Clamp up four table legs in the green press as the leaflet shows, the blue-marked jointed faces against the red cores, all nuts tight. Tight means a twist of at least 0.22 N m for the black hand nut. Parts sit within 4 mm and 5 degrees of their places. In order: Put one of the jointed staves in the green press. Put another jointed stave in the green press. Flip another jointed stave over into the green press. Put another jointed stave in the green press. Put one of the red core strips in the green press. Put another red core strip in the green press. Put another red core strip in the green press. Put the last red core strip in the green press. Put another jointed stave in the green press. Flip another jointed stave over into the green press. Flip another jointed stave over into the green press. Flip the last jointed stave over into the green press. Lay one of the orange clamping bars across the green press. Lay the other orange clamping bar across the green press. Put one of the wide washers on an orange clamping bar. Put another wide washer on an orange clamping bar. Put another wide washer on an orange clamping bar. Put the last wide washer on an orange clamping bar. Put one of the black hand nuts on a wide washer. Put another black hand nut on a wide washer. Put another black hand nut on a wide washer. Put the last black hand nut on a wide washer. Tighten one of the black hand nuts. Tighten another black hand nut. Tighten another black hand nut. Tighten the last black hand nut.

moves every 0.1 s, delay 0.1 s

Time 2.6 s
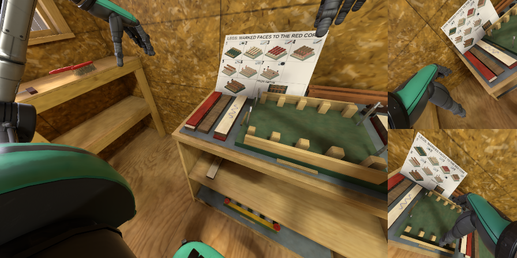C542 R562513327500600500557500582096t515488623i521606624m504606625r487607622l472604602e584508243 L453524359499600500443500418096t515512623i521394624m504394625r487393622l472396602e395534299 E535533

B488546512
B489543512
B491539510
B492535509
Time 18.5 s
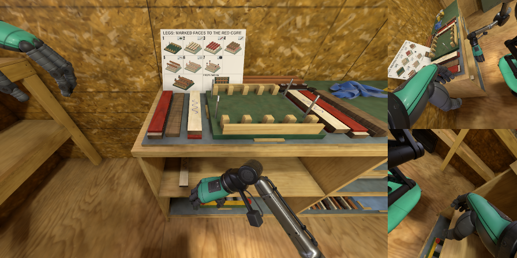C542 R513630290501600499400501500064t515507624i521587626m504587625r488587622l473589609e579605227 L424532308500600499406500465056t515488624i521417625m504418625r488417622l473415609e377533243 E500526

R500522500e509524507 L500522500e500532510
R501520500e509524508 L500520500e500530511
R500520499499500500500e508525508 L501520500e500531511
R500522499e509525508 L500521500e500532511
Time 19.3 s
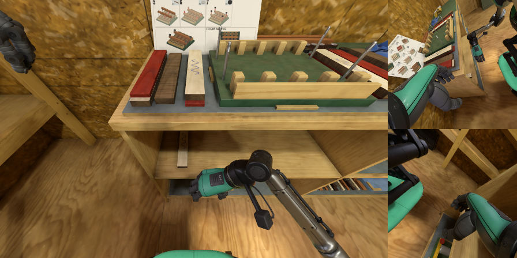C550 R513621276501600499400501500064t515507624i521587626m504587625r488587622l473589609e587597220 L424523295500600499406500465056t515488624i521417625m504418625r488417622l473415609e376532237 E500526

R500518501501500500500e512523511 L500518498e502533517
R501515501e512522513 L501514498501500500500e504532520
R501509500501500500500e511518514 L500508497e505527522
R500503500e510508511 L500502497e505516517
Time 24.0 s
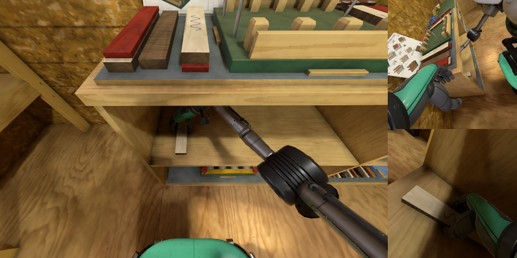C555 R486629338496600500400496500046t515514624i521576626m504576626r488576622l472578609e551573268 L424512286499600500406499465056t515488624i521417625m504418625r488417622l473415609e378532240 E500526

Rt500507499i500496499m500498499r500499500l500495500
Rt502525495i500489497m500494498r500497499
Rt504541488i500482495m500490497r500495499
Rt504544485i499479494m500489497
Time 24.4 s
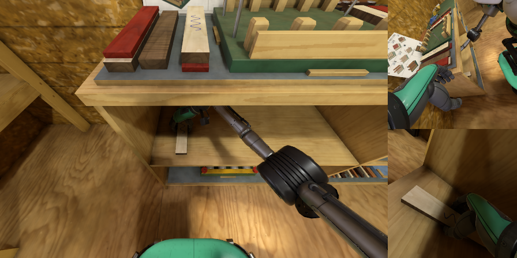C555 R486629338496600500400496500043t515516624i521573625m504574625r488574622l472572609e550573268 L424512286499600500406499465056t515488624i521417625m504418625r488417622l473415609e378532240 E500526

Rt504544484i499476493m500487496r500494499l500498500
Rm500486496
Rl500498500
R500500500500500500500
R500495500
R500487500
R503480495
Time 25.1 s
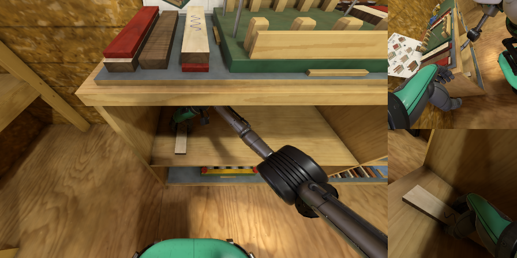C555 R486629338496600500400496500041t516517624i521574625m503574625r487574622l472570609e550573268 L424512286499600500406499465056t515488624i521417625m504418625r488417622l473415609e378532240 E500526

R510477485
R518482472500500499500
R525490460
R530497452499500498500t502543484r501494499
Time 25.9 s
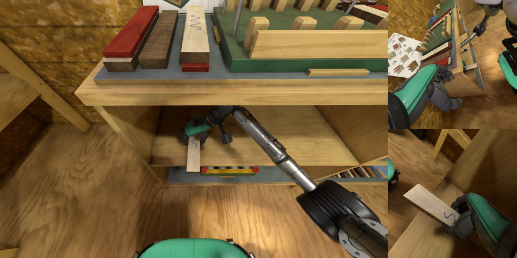C555 R502620313498600501400498500041t516517624i521574625m503574625r488573622l472570609e577586251 L424512286499600500406499465056t515488624i521417625m504418625r488417622l473415609e378532240 E500526

R538499455
R540498457
R542497460t501543484m501487496r501493498
R543497461
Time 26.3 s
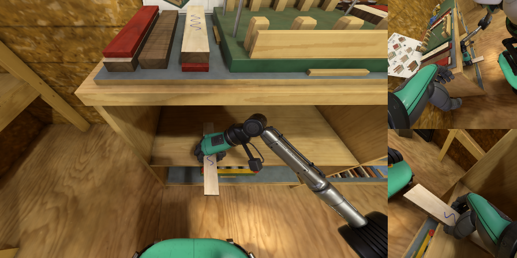C555 R517619295500600501400500500041t516517624i521574625m503574625r488573622l472570609e594586235 L424512286500600500406500465056t515488624i521417625m504418625r488417622l473415609e378532240 E500526

R544497462
R545497463499500500500
R546497463
R542497466
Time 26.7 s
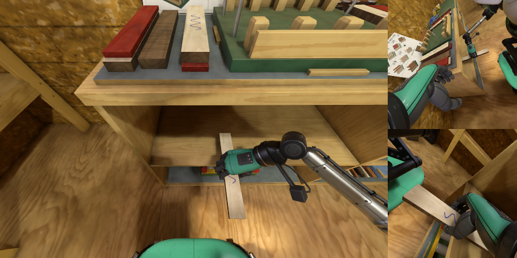C555 R535618280500600501400500500041t516517624i521574625m504574625r488573622l472570609e612576218 L424512286500600500406499465056t515488624i521417625m504418625r488417622l473415609e378532240 E500526

R535497470
R530497475e516463471
R530497475e500489457
R536496470e486505441
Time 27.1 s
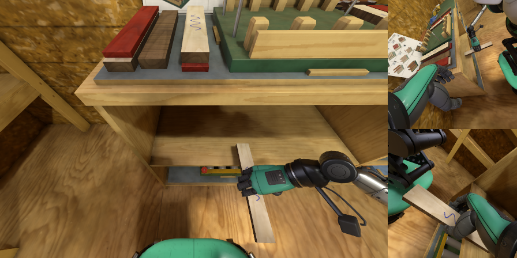C555 R552617266500600501400500499041t516517624i521574625m504574625r488573622l472570609e623557199 L424512286500600500406499465056t515488624i521417625m504418625r488417622l473415609e378532240 E500526

R543496466
R546496464
R545497464
R542498466499500500500t500543484r500494499
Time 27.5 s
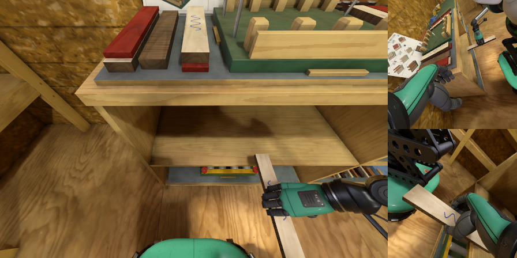C555 R567616254500600501400500500041t516517624i521574625m504574625r488574622l472570609e616558179 L424512286499600500406499465056t515488624i521417625m504418625r488417622l473415609e378532240 E500526

R536498471
R526498479
R516499487
R507500494
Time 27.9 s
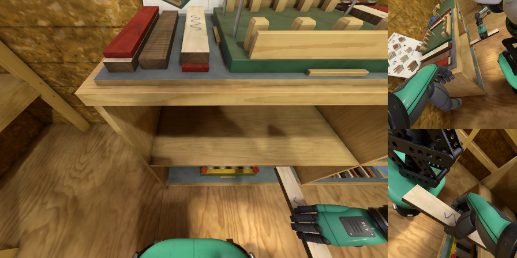C555 R581615242499600501400499500041t514517624i521573625m504574625r487574622l472570609e607556164 L424512286499600500406499465056t515488624i521417625m504418625r488417622l473415609e378532240 E500526

R502500498
hold
hold
R500498500 L500498499
R500494500501500500500e499499498 L500494498e501497501
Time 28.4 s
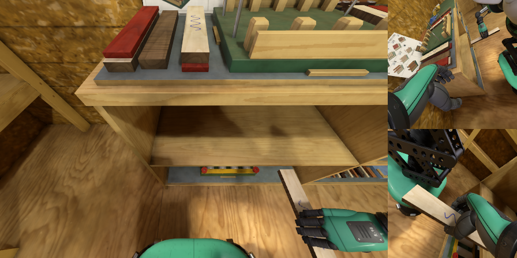C555 R583615241500600500400500500041t514517624i521573625m504574625r487574622l472570609e606555163 L424512286499600500406499465056t515488624i521417625m504418625r488417622l473415609e378532240 E500526

R500489501e498496498 L500489498501500500500e502492500
R500484500e498492498 L500483498e503485497
R500479500501500500500e500486498 L500478497e503478494
R500476499e501483498 L500475498500500500500e503475494
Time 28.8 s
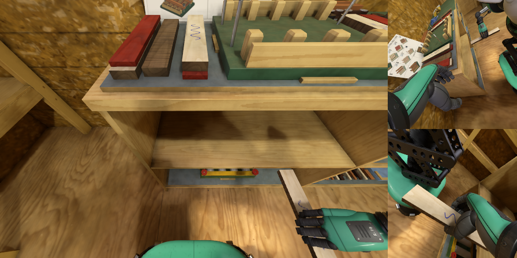C553 R583617243500600501400500500041t514517624i521573625m504574625r487574622l472570609e605559165 L424513287500600501406500465056t515488624i521417625m504418625r488417622l473415609e379534242 E500526

R500472500e502482498 L500472499e504473497
R500471501501500500500e502482499 L500472500501500500500e505473499
R500476500e502482499 L500476500e504477496
R500478500t503543485r501492498e502482499 L500479500e503477494
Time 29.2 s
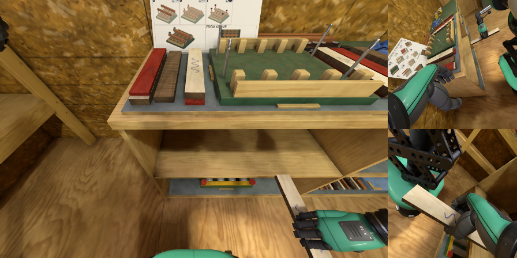C549 R583620250500600502400500500041t514517624i521573625m504574625r487574622l472570609e606567171 L424516294500600501406500465056t515488624i521417625m504418625r488417622l473415609e381537248 E500526

R500478500e502481500 L500479499e503476494
R500477500e502480500 L500478499e503475494
R500478499e502479500 L500478500e502475493
R500478499e502480500 L500478500e503475494
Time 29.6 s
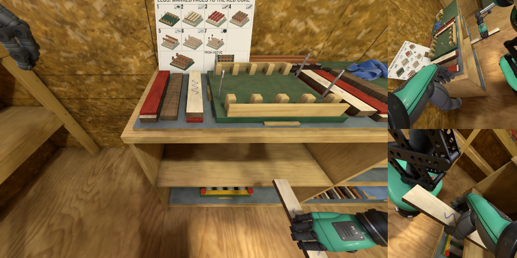C545 R583625258500600502400500500041t515517624i521573625m504574625r488574622l472570609e607572178 L424521301500600502406500465056t515488624i521417625m504418625r488417622l473415609e382540252 E500526

R500478500e502480500 L500479500e503476495
R500479500e502480500 L500480500e503477494
R500480500e502480500 L500481500e502477494
R500480500e501481500 L499481500e503478495
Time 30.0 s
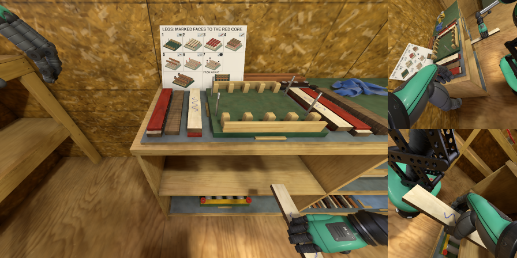C541 R583630264500600502400500500041t515517624i521573625m504574625r488574622l472570609e608576184 L424526307500600502406500465056t515488624i521417625m504418625r488417622l473415609e384543256 E500526

R500478500e501480500 L499479500e503477496
R500478499500500499500e501479500 L500479501e503476495
R500477499e502479500 L500478501e504475496
R500478500e501479500 L500479500e503476496
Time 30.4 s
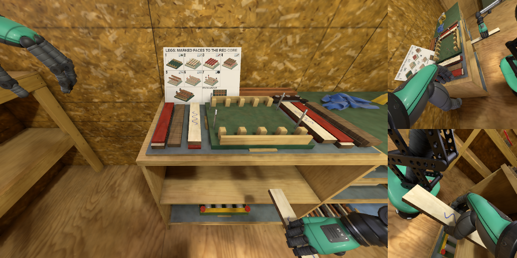C539 R583633269500600502400500500041t515517624i521573625m504574625r488574622l472570609e608581189 L424529313500600502406500465056t515488624i521417625m504418625r488417622l473415609e385547260 E500526

R500477500e501479500 L500478500500500500500e504476497
R500477500e501479500 L500478501e504476497
R500479499e501479500 L500479501e504477497
R500479499500500500500e501479500 L500480500499500500500e503477497
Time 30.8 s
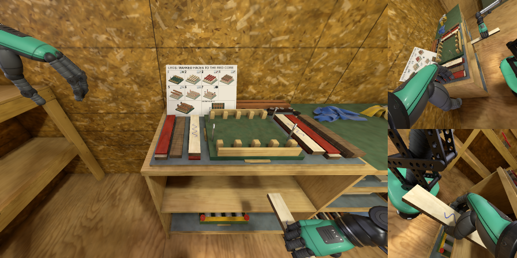C536 R583635274500600502400500500041t515517624i521573625m504574625r488574622l472570609e609584195 L424532319500600501406500465056t515488624i521417625m504418625r488417622l473415609e386549264 E500526

R500479500e501480501 L500480500e504478497
R500478500e501480501 L500480501e504478498
R500480500500500500500e501480501 L500482501e504480498
R500485499e500481501 L500486501e503482496
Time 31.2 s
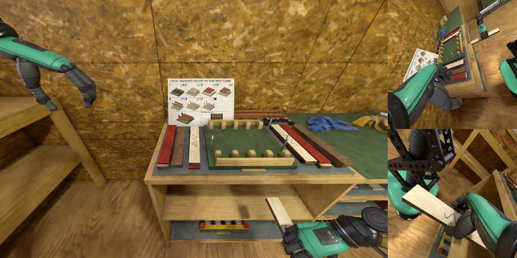C533 R583638279500600501400500500041t515517624i521573625m504574625r488574622l472570609e609586200 L424534324500600500406500465056t515488624i521417625m504418625r488417622l473415609e388550268 E500526

R500490499e500486501 L500491501e502488497
R499494499500500500500e500493500 L500495501500500500500e502495499
R500498500
L500499500
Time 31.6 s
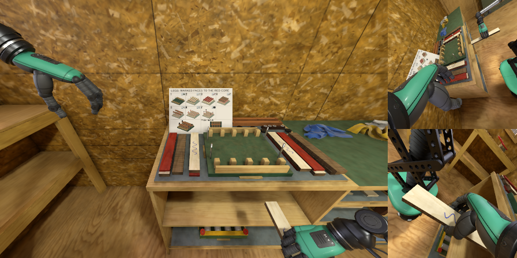C532 R583641282500600501400500500041t515517624i521573625m504574625r488574622l472570609e609588203 L424538327500600500406500465056t515488624i521417625m504418625r488417622l473415609e389553270 E500526

hold
hold
R500488499500500500500 L499498499
R500476499
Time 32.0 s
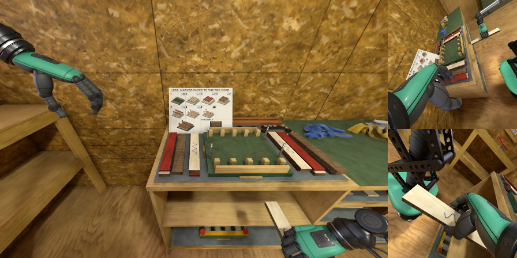C532 R583641282500600501400500500041t515517624i521573625m504574625r488574622l472570609e609588203 L424538327500600500406500465056t515488624i521417625m504418625r488417622l473415609e389553270 E500526

R500462500
R499454499
R500448499
R500446499
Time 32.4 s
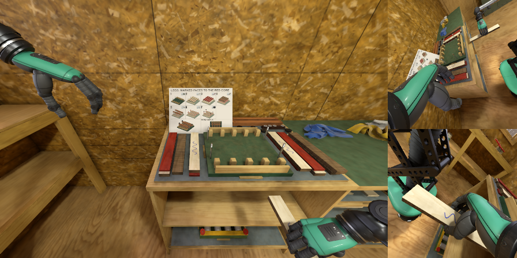C532 R583628281500600501400500500041t515517624i521573625m504574625r488574622l472570609e611586203 L424538327500600500406500465056t515488624i521417625m504418625r488417622l473415609e389553270 E500526

R499445501
R496448503e518478514
R487457513e523470523
R476468524
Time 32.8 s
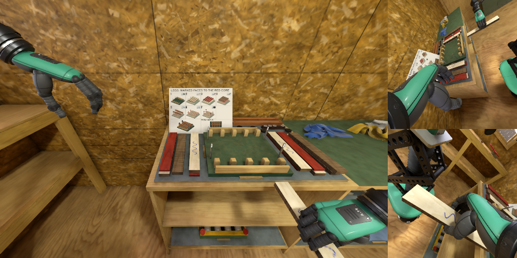C532 R582606282500600501400500500042t515517624i521573625m504574625r488574622l472570609e616581207 L424538327500600500406500465056t515488624i521417625m504418625r488417622l473415609e389553270 E500526

R468481533
R465491536500500500500
R472496530500500500500
R480497522e511446529
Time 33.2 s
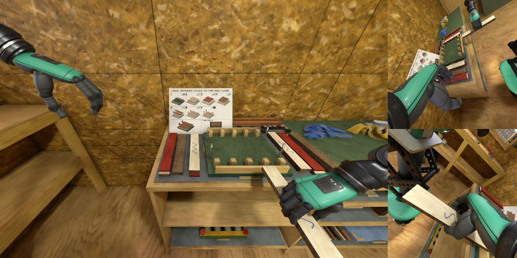C532 R570597294500600500400500499041t515517624i521573625m504574625r488574622l472570609e625566223 L424538327500600500406500465056t515488624i521417625m504418625r488417622l473415609e389553270 E500526

R487497516501501501500
R488497516e499422525
R485495521501501501500e491428530
R476488529e483443540
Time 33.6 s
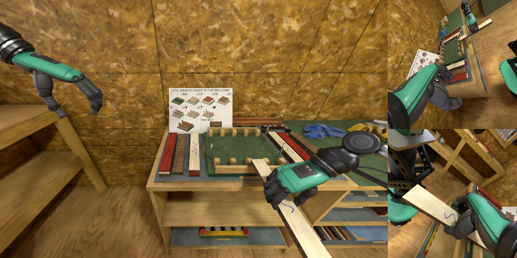C532 R564595301501600500400501500042t515517624i521573625m504574625r488574622l472570609e628538233 L424538327500600500406500465056t515488624i521417625m504418625r488417622l473415609e389553270 E500526

R474479535
R476474535
R481474530
R488479521
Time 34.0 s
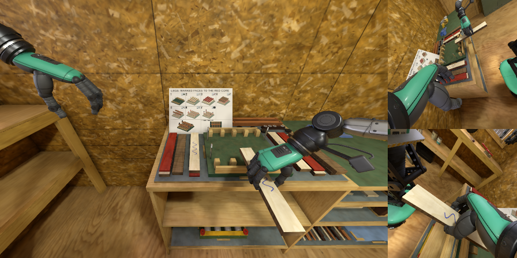C532 R553587315500600500400500499041t515517624i521573625m504574625r488574622l472570609e618516251 L424538327500600500406500465056t515488624i521417625m504418625r488417622l473415609e389553270 E500526

R493486512
R497493505
hold
hold
